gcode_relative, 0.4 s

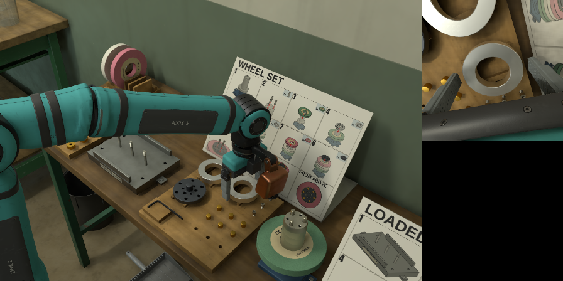R 529 -341 867, -1 0 -100, 90 -44 -1, 104. Base. Camera -211 -608 1644, 70 34 -62, 44 -90 0

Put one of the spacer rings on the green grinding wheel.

G91 G1 X0.3 Y0.2 Z-1.0
